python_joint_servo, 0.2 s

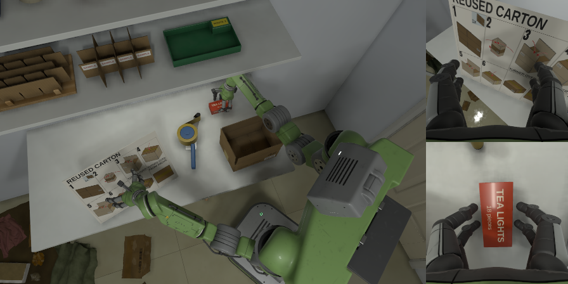R joints 18 41 38 16 51 -110 51, 680 -324 38, 15 24 -96, 84 -55 -1, 67, tips 18 -41 146, 18 42 147, -18 41 146, -18 -41 147. L joints 18 -9 90 43 38 -92 106, 667 341 234, 74 6 -67, 8 -100 0, 126, tips 18 74 147, 18 -74 147, -18 -74 146, -18 74 146. Torso joints 653. Base. Camera 207 355 1335, 25 -33 -91, -78 -63 1
right.servo_j([0.321, 0.717, 0.658, 0.273, 0.897, -1.919, 0.888])
right.gripper.move(0.067)
right.move_thumb(0.018, -0.041, 0.146)
right.move_index(0.018, 0.042, 0.147)
right.move_middle(-0.018, 0.041, 0.146)
right.move_ring(-0.018, -0.041, 0.147)
left.servo_j([0.314, -0.159, 1.577, 0.749, 0.659, -1.608, 1.851])
left.gripper.move(0.126)
left.move_thumb(0.018, 0.074, 0.147)
left.move_index(0.018, -0.074, 0.147)
left.move_middle(-0.018, -0.074, 0.146)
left.move_ring(-0.018, 0.074, 0.146)
torso.move(0.653)
base.move(0.000, 0.000, 0.000)

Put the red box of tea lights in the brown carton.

right.servo_j([0.321, 0.707, 0.647, 0.282, 0.882, -1.898, 0.874])
right.gripper.move(0.058)
right.move_thumb(0.018, -0.036, 0.146)
right.move_index(0.018, 0.037, 0.147)
right.move_middle(-0.018, 0.036, 0.146)
right.move_ring(-0.018, -0.036, 0.147)
